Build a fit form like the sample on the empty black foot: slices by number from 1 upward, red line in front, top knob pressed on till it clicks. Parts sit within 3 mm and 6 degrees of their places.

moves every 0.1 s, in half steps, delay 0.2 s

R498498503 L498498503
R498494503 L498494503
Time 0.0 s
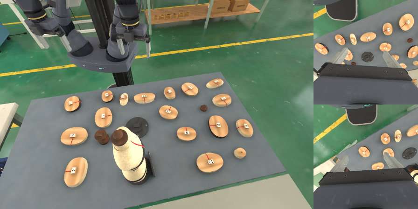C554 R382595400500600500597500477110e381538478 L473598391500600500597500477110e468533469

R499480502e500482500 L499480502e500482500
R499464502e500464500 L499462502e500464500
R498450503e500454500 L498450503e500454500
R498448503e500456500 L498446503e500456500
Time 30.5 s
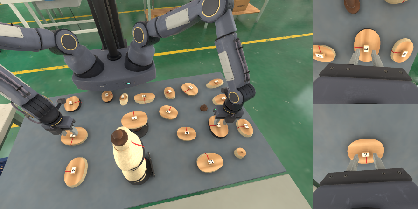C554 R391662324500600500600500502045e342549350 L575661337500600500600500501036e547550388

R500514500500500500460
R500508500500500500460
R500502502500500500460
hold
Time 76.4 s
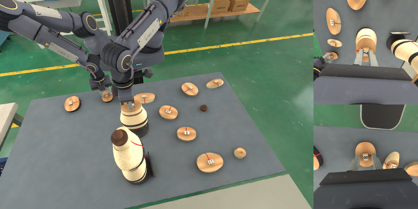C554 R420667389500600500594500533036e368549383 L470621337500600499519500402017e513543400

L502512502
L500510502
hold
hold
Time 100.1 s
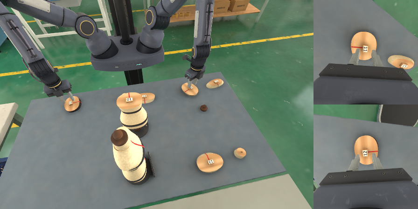C554 R370661374500600500593500538037e339543415 L549661403500600499580501560036e545531434

L496522501
L500526500
L500522500
L500514500500500500464
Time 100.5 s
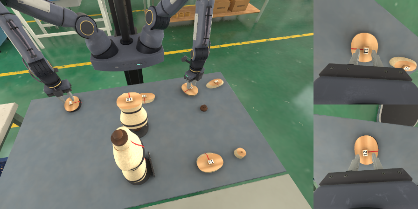C554 R370661374500600500593500538037e339543415 L548664403500600500580500560036e545532432

L500506502
hold
hold
hold
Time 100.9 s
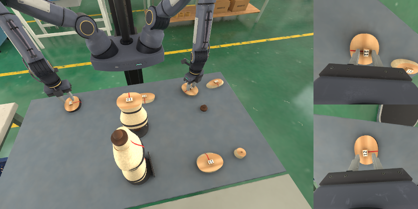C554 R370661374500600500593500538037e339543415 L548668402500600500580500560031e546535429

hold
L500496502
L500484502
L498468500500502500500
L489446492500510500500e491468541
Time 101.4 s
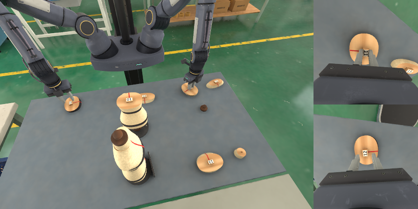C554 R370661374500600500593500538037e339543415 L548667402500600500580500560017e546535429

L476430484500518500500e483460548
L462416473500528500500
L448410462500538500500
L443414457500544500500
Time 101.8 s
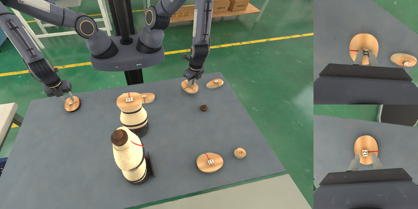C554 R370661374500600500593500538037e339543415 L546657401500600500584500555017e544529436

L441416453500546500500
L439418453500546500500
L439422455500546500500
L439422453500548502500
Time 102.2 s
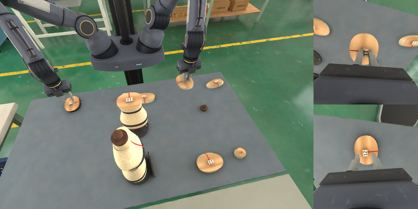C554 R370661374500600500593500538037e339543415 L535639391500600500596500527017e537522444

L438424450500548502500
L436428450500548500500
L436432450500548500500
L434434448500550500500
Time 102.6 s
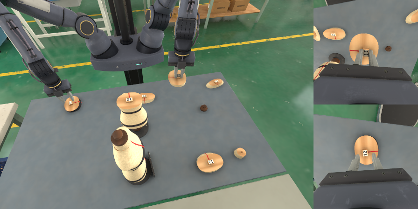C554 R370661374500600500593500538037e339543415 L522623381500600500600500493017e534519445

L432438445498552500500
L430446445498550500500
L429452443500552500500
L425460440500552500500
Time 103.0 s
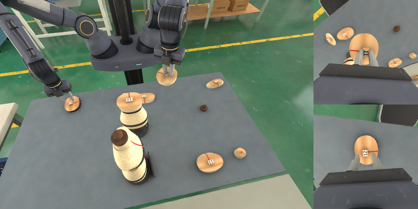C554 R370661374500600500593500538037e339543415 L507609370500600500590500457017e531520438

L423472440500552502500
L420484437500554502500
L420494437498554500500
L422504437498552500500e457548421
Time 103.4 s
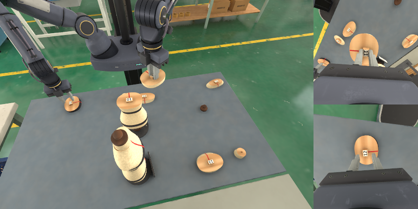C554 R370661374500600500593500538037e339543415 L494601358500600500572500430017e526525425

L427512440498548500500
L440516449500538500500
L452514461498530502500
L468510476498520502500
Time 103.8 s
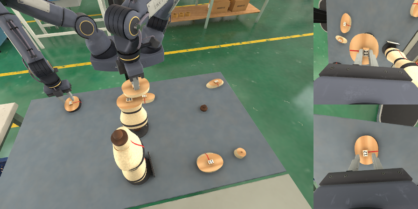C554 R370661374500600500593500538037e339543415 L475601343500600500536500407017e517534409

L482506487498514500500
L493500495
hold
hold
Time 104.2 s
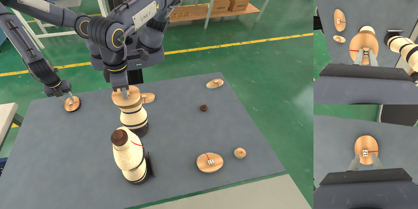C554 R370661374500600500593500538037e339543415 L467604337500600500520500402017e510540402

hold
R499506504 L509500506
R499514506 L515502507
R499522504 L515504507
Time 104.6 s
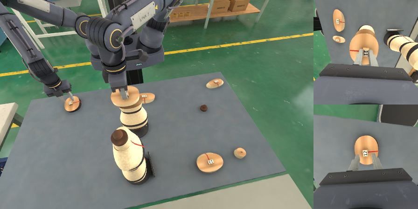C554 R370661374500600500593500538037e339543415 L467604336500600500519499402017e510540402

R500526502 L511504506
R502522502 L505508505
R502516502500500500463 L504510503
L502510502
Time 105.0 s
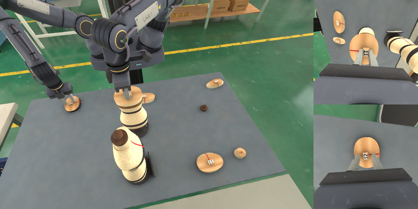C554 R369666374500600500593500538037e338546413 L469605337500600499519499402017e512539403

L502512502
L501512504
L501508504
L502502502
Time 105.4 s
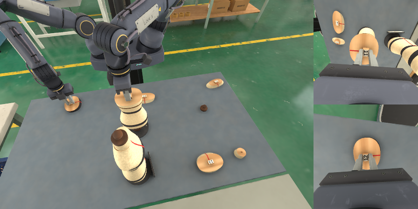C554 R370667374500600500593500538018e338548412 L469608337500600500519500402017e512540403

hold
hold
L502500502500498502517
hold
L502500502500500500500
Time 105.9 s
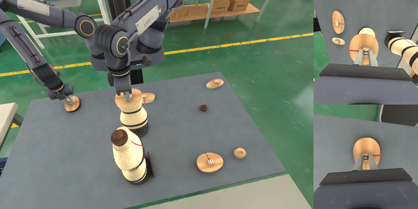C554 R370667374500600500593500538017e338548412 L469609337500600500519500402017e512540402

hold
hold
hold
R502490502 L504490503
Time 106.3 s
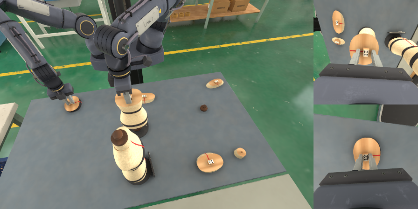C554 R370667374500600500593500538017e338548412 L469609337500600500519500402034e512540402

R502474502e500486514 L504478503
R512452502500496500500e508472522 L516468501
R531432499500486500500e519460522 L541466497
R556422496500474500500e528458515 L575480489500498500503
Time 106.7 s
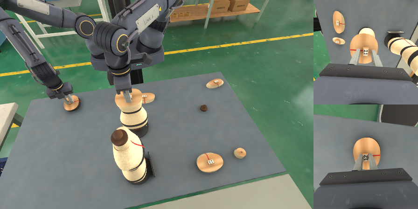C554 R370665374500600500593500538017e338546413 L470607337500600500520500402034e512540403

R578416493500464500500e532462506 L603500482500496502500
R593420492500458500500e531472495 L613530479500496500500
R597424493500456500500e531480487 L614550477500496500500
R599428491500456500500e528488479 L607568478
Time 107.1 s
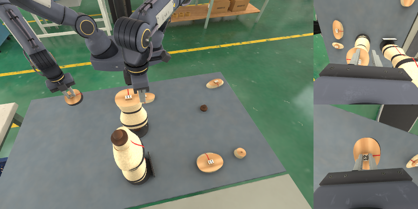C554 R382648373500600500583500556017e343537417 L486604334499600500521500402034e519539405

R601430491500454500500 L603580480500498500500
R601432491500454500500 L595586478498498500500
R601434491500454500500 L589590479498498500500
R603436492500456500500e534512447 L583594480
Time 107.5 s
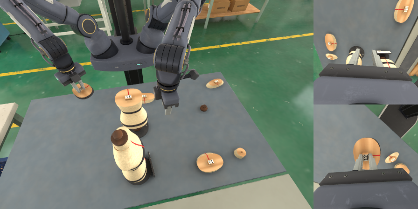C554 R403633371499600500560501580017e349534413 L509619329499600500523500403037e528546404

R605434490500454500500e539516440 L581602478500498500500
R603434490500454498500e547516439 L575602479
R603436492500454498500e555516441 L571598480498498500500
R601436493500454500500e563516442 L562590482498498498500
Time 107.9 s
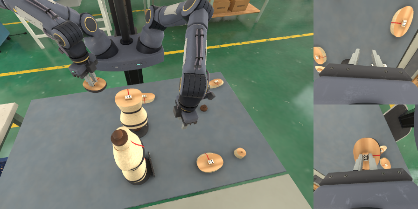C554 R425619368499600500530501595017e357535403 L526640324499600501524501403037e535558400

R599438493500456500500e571516443 L549574486
R591442492500460500500e571514452 L536554490500498500500
R574454495500466500500e563512464 L523532496
R553466497498474500500e549510474 L510518500
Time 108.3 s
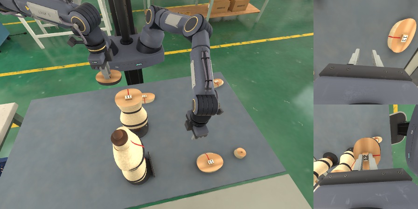C554 R446606366500600500498500600017e370538391 L538658320500600500525501403037e537573395

R535478498498484500500 L504504501
R516488499500492500500
R506494501
hold
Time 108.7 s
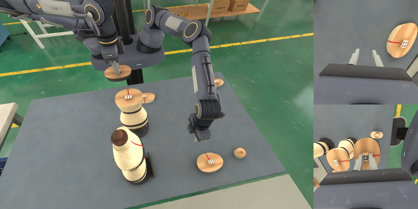C554 R457600365499600500481500598017e381540386 L541661320499600500526501403037e538578394

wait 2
L498498502
R496500501 L496498501
hold
R495498503 L495498503
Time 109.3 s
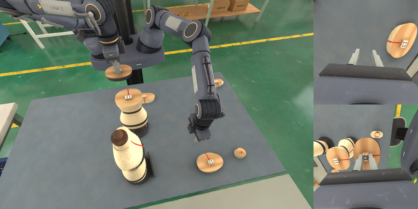C554 R457600365499600500481500598017e382540385 L540661319499600500526501403037e538578394

hold
hold
B501500500
L500498502 B508503500
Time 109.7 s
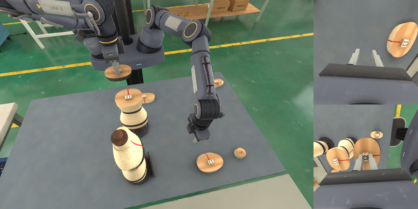C554 R456600365499600500481500598017e381540386 L540661320499600500526501403037e537578394

B522508500
B537513500
L503504496500500500500 B547516500
B549517500
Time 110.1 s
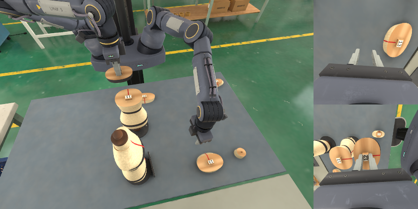C554 R459599361500600499481500598017e383540382 L543660315500600500526500403037e539578390

B547516500
B537512500
B523507500
hold
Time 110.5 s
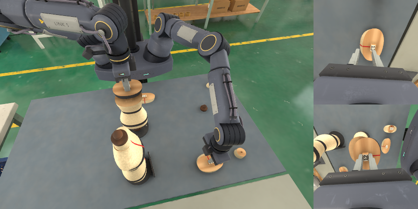C554 R470600341499600500481500598017e393540363 L554661295499600500526500403037e550578372

R495496507498500498500
hold
hold
hold
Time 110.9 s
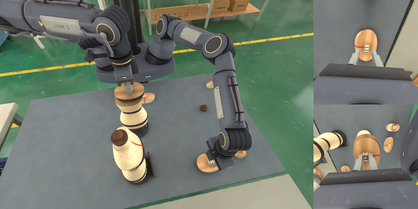C554 R471599339500600499481501598017e396539359 L555660293500600500526500403037e553577367

hold
hold
R494500501 L502504502
R488502498 L504514503
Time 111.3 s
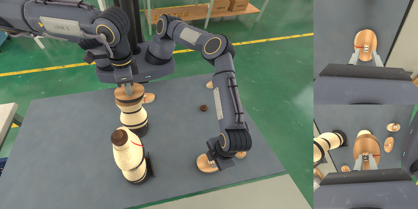C554 R472600338500600500481500598017e396540358 L555661292500600500526500403037e553577367

R488504498 L504524503
R492504501 L500524502
R494506501 L500520502
R496510501 L500512502500498500463
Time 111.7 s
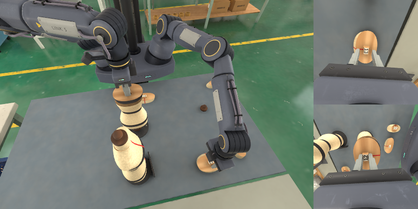C554 R470600337500600500481500598017e394540359 L556664292499600500526500403037e553579366

R498512502
R500512502 L498502502
R500510502
R500508502
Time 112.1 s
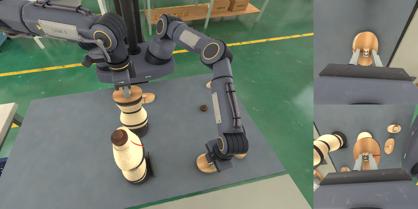C554 R469603337500600500481500598017e394540358 L556667292499600500527501404027e552582366

hold
hold
hold
R498500502500500500517
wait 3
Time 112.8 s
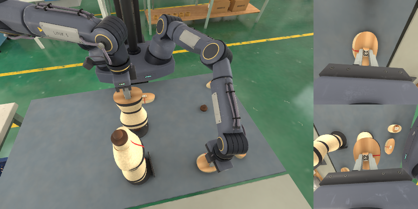C554 R469605337500600500481500598017e394541358 L556668292499600500527500404017e552582366

hold
hold
R499492504 L499488504
R499478504 L499474504
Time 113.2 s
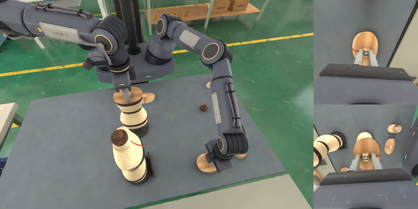C554 R469605337500600500481500598034e394541358 L556668292499600500527500404017e552582366

R503466519 L491448506
R507462544500502500500 L473426514500502500500
R509474575500504500503e503478519 L453406524
R516496602500504500500e505478517 L435396533500502500500
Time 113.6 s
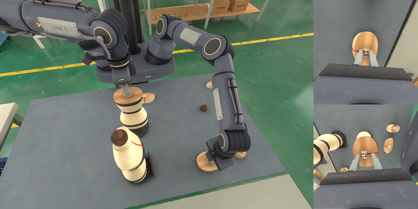C554 R470600339500600500481500598034e394539359 L554661293499600500526500404017e553578367

R520526615500504500500e514482513 L424392537500502500500
R521550613500506500500e524490504 L422398537500502500500
R519570601e532500493 L418400538
R517584590500504500500e542506483 L412398539502502500500
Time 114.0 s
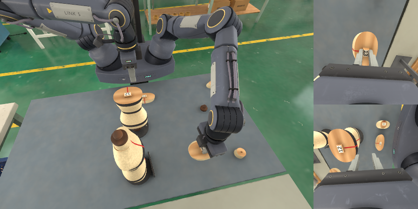C554 R474602360500600499484501599037e395534363 L541639299500600500525500403017e552559373

R514580571500504498500e545512477 L414404540502502500500
R511572555 L410406539500502500500
R508554536502502498500 L406408538500502500500
R504536523 L402410538500504500500
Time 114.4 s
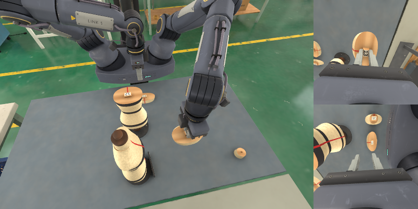C554 R477618377500600499487501599037e404535361 L523619307500600500524500403017e547544379

R502520513 L398418535
L392424534
L386438527500502500500e449488491
L381456518
